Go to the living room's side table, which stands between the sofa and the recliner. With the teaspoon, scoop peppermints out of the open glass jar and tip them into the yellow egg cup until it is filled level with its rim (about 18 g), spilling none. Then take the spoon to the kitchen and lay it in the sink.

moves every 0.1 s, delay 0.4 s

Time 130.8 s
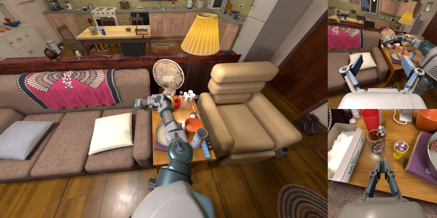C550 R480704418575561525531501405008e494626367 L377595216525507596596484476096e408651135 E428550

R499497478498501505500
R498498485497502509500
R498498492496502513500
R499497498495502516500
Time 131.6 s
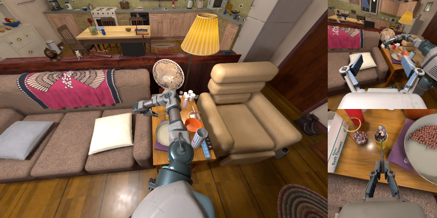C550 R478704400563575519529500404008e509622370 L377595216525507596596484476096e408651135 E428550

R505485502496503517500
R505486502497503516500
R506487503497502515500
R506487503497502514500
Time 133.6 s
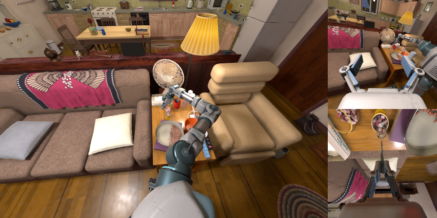C550 R493684407457590495511500401008e567631349 L376595216525507596596484476096e407651135 E428550

R503494499500500503500
hold
hold
hold
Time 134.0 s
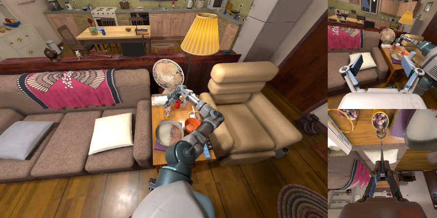C550 R498680408442581495509500400008e571637343 L376595216525507596596484476096e407651135 E428550

hold
hold
hold
hold
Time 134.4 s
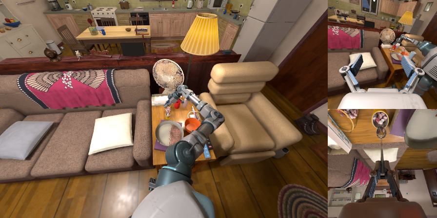C550 R498679408440580495509500400008e572638342 L376595216525507596596484476096e407651135 E428550

R499492499500500498500
R496485500500500495500
R494479504501501492500
R493477511501502491500
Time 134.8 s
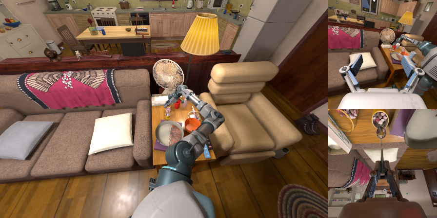C550 R498679408440580495509500400008e572638342 L376595216525507596596484476096e407651135 E428550

R495481523500505493500e481488519
R499488534500507495500
R504495542501508497500
R507501544501509499500
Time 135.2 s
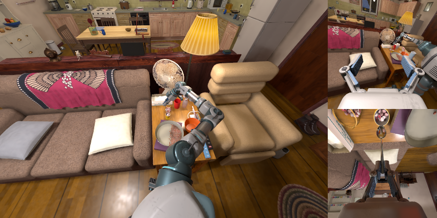C550 R496673410447585496508500400008e570634345 L376595216525507596596484476096e407651135 E428550

R507508536501508500500
R506515525502506502500e485501510
R506521512502504504500e496508501
R507524503501502505500
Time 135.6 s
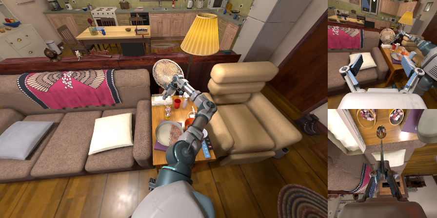C550 R496670425453588500499499400008e561628354 L376595216525507597596484476096e407651135 E428550

R507520499501500505500
R505514499501500505500
R502508499
R501502499
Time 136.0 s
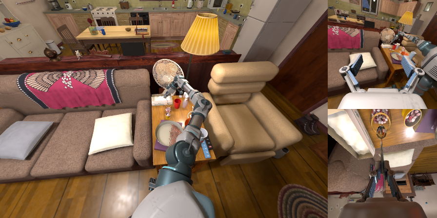C550 R499677435450586504491500400008e555628358 L376595216525507596596484476096e407651135 E428550

hold
hold
R503501498500500504500
R504505498501500508500
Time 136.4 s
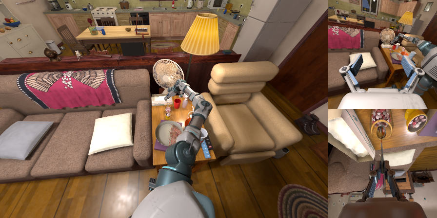C550 R500684435445583505491500400008e556630357 L376595216525507596596484476096e407651135 E428550

R507510498501500512500
R508513498502500514500
R505515498502500512500e499522495
R501514498501500507500
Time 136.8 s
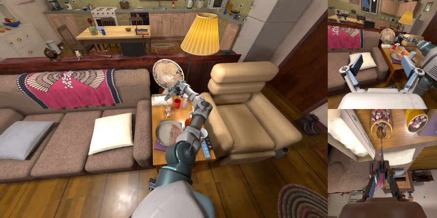C550 R501685435442581505491500400008e556631356 L376595216525507596596484476096e407651135 E428550

R499512498500500500500
R498509499499500493500
R497505499499500487500
R497503499499500482500
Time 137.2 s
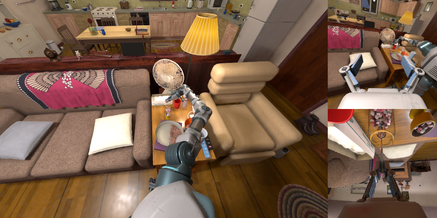C550 R502692434428570506491500400008e558639354 L376595216525507596596484476096e407651135 E428550

R497503498498500481500
R497503499498500481500
R499502499499500483500
R499498499499500485500
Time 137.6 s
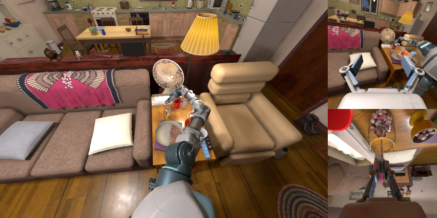C550 R501696435438578505491500400008e556637355 L376595216525507596596484476096e407651135 E428550

R497494499499500486500
R493491499499500486500
R489490499499500485500
R487490500499500484500
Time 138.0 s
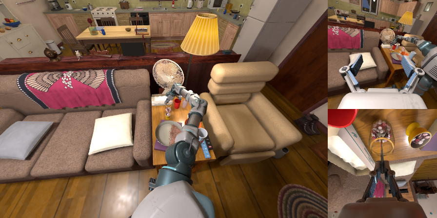C550 R500698435461592503491500400008e551629360 L376595216525507596596484476096e407651135 E428550

R485493500499500483500
R484496500499500482500
R485498500499500482500
R486499500499500484500
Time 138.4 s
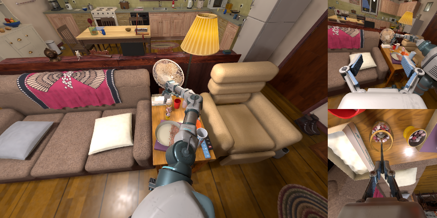C550 R496695435482598502491500400008e543624364 L376595216525507596596484476096e407651135 E428550

R488498500499500488500
R490495499499500491500
R492492498499500494500
R494490498500500496500
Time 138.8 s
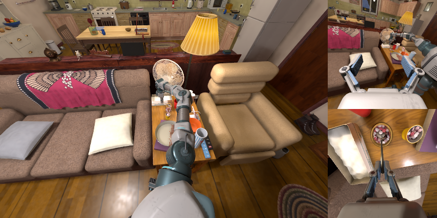C550 R490694436508600500491500400008e527619368 L376595216525507597596484476096e407651135 E428550

R495489498
R496489499500500499500
R495491498500499498500
R494494496500498496500e488504500
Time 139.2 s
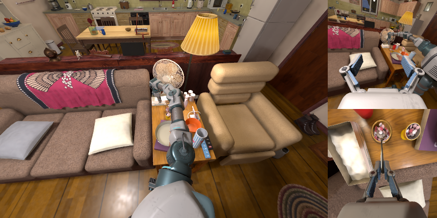C550 R485693436520598498491500400008e514618370 L376595216525507596596484476096e408651135 E428550

R493498494500495491500e480507500
R494503492500493487500e475508499
R494507490500492485500
R496509490500491484500
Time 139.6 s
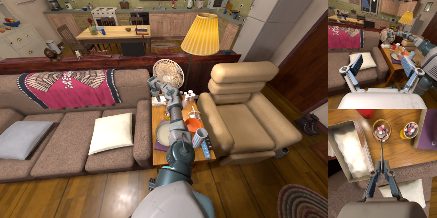C550 R483690436523597499492500400008e511617370 L376595216525507596596484476096e408651135 E428550

R497509490501490483500
R499510489502490483500
R500511489503491483500e481514496
R501513489503491483500
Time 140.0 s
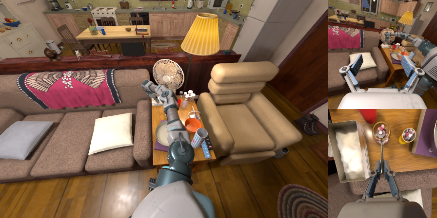C550 R480692433542591502503500400008e503619369 L377595216525507596596484476096e408651135 E428550

R503513489503491484500
R504512490503491485500e487516495
R504509492503493488500e489516496
R504506494502496492500
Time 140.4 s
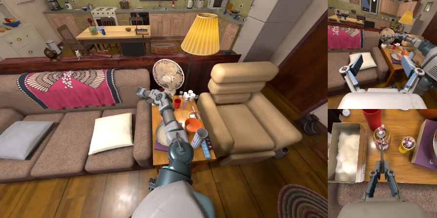C550 R479698429563577512518501402008e495623368 L377595216525507596596484476096e408651135 E428550

R502502497501498496500
hold
hold
hold
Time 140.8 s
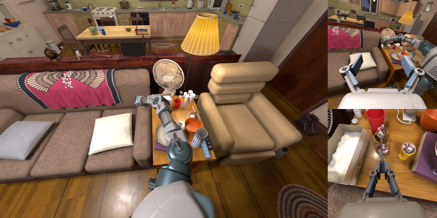C550 R480704426575562523529500404008e491629366 L377595216525507596596484476096e408651135 E428550

hold
hold
R500497494
R499497489
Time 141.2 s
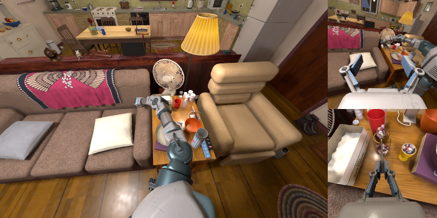C550 R481704426576560524530500405008e490630366 L377595216525507596596484476096e408651135 E428550

R499497481500500501500
R498497475
R497497472500500501500
R496497470499500502500
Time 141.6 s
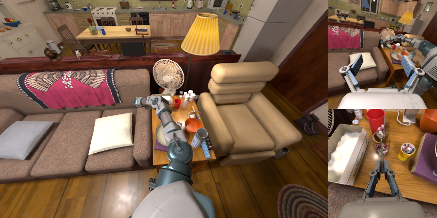C550 R480704424576560524530500405008e490630366 L377595216525507596596484476096e408651135 E428550

R497497469
R497497470499501502500
R496498473499501504500
R496498479498501506500
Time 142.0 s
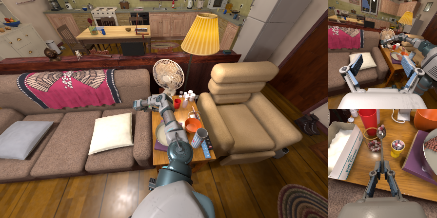C550 R479704414575562525531501405008e496626368 L377595216525507596596484476096e408651135 E428550

R496497486496502510500
R497497494495503514500
R499497498495503517500
R499495501495502518500
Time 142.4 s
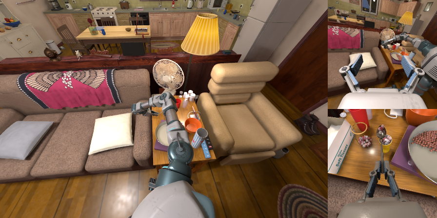C550 R477704402572566524531501405008e501624369 L377595216525507596596484476096e408651135 E428550

R501492502495502518500
R502489502496503517500
R503487502496503516500
R504487502496503515500
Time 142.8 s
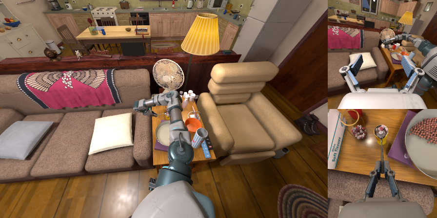C550 R476703400556581516527500404008e511622370 L377595216525507596596484476096e408651135 E428550

R504488503497502514500
R505488503497502513500
R506488502497502512500
R506489502498502511500
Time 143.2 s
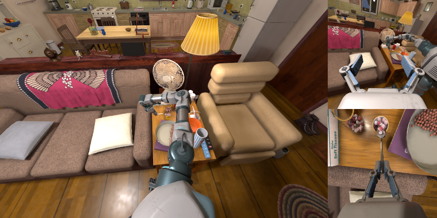C550 R476699402534594508523500403008e526620369 L377595216525507596596484476096e408651135 E428550

R506489502498502511500
R507489502498502511500
R507489501498502511500e519506491
R507490501498502511500
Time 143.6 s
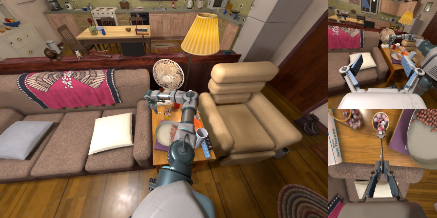C550 R478695403516599504520500402008e537620366 L377595216525507596596484476096e407651135 E428550

R508490502498502512500
R509490501497502511500
R509489501497502511500
R510490502498502512500
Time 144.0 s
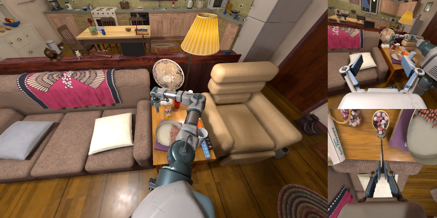C550 R481691404499600501518501402008e547621363 L376595216525507596596484476096e407651135 E428550

R511490502498503512500
R511490501498503513500
R512490501499502514500
R513490502499502514500e517513485
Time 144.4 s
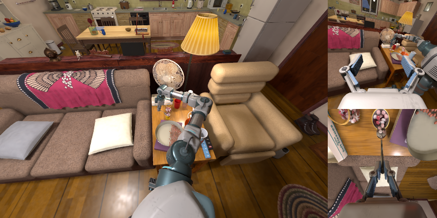C550 R484687406481598497515500401008e556624358 L376595216525507596596484476096e407651135 E428550

R514490502498502514500e514516486
R514491501498501513500
R512490500499501511500
R508490500499501508500
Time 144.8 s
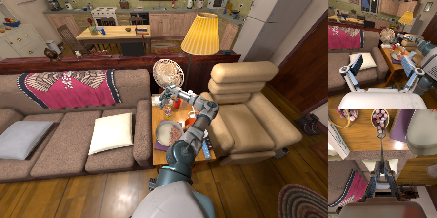C550 R489684407462592496511501401008e564627352 L376595216525507596596484476096e407651135 E428550

R505492499500500504500
R503494499500500502500
hold
hold
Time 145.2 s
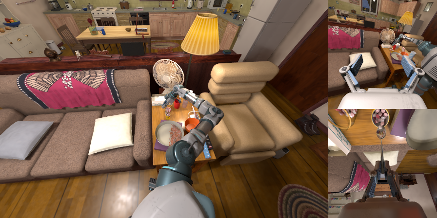C550 R494680408446584495509500400008e570633346 L376595216525507596596484476096e407651135 E428550

hold
hold
hold
hold
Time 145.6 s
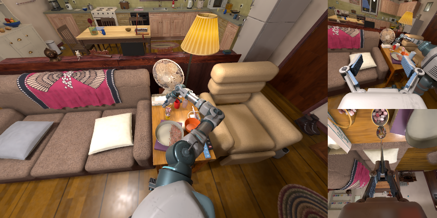C550 R495679408443582495509500400008e571634344 L376595216525507596596484476096e407651135 E428550

R500496498500500498500
R500493496501499495500
R499490493501499491500
R498489491501498487500
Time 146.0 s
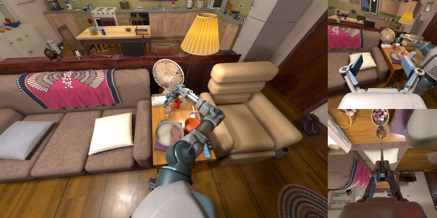C550 R495679408443582495509500400008e571634344 L376595216525507596596484476096e407651135 E428550

R496489489502498484500e492485510
R495492487502498483500e490487511
R495495486503497483500e488487512
R495498486502497484500e487489512
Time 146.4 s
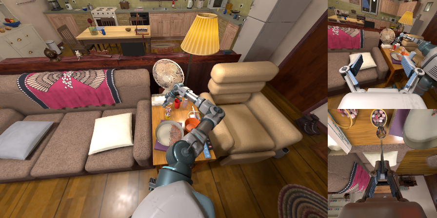C550 R495676406452587495510500400008e571631345 L376595216525507596596484476096e407651135 E428550

R495499486502498485500
R495500488502498486500
R497500491502498489500
R499500493501498493500
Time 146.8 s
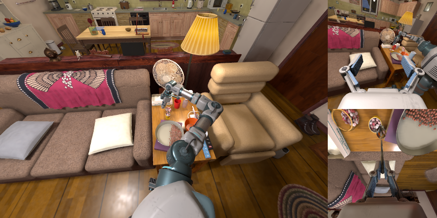C550 R493674401475597497514501401008e567625350 L376595216525507596596484476096e407651135 E428550

R500499496500499497500
hold
hold
hold
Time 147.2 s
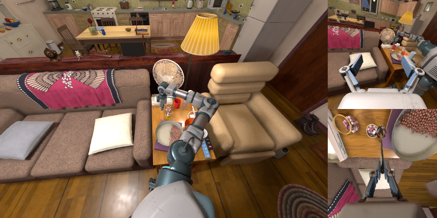C550 R491675397494600500517501401008e562621354 L376595216525507596596484476096e407651135 E428550

hold
hold
R501496498e500494500 L501496498
R500491498e499480501 L502491498e500491499
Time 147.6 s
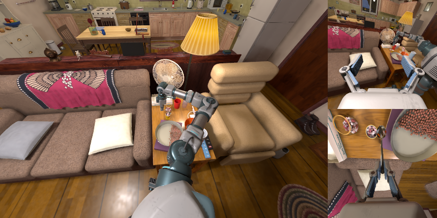C550 R490675397495600499517500401008e561621355 L376595216525507596596484476096e407651135 E428550

R500485499e498468502 L502485498e502484497
R501480499e498462502 L502480498e502478497
R501475498e498462501 L501476498e501475499
R500473498e498464501 L501473498e500473500
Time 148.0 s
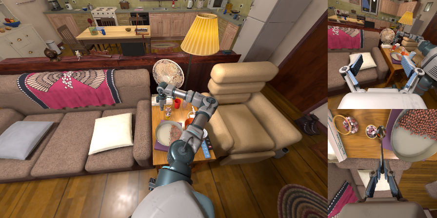C550 R490675396495600499517500401008e561621355 L376595216525507596596484476096e407651135 E428550

R500474499e498467501 L501474499e501474500
R501477499e498469501 L500478499e502476499
R501476499e498469501 L500478498e501476499
R501478499e498472501 L501479498e501479500
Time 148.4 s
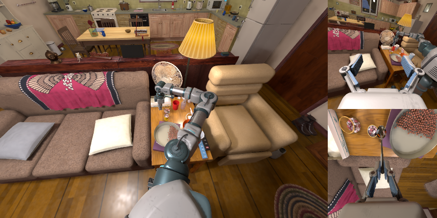C550 R486673398495600499517500401008e557613356 L373593217525507596596484476096e404650135 E428550

R500480498e498475501 L501481499e501480500
R500481499e498476501 L500482499e501481500
R501481499e498476501 L500481498e501481500
R501479499e498476501 L501480498e501480500
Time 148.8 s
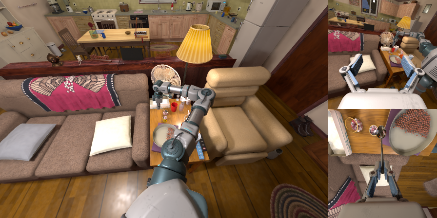C550 R483673399495600499517500401008e553608357 L369593218525507596596484476096e401648135 E428550

R501478498e497474501 L501479498e501479500
R501479498e497473501 L501480498e501479500
R501477499e496471501 L500478499e500478500
R500479499e496473501 L500480499e500479500
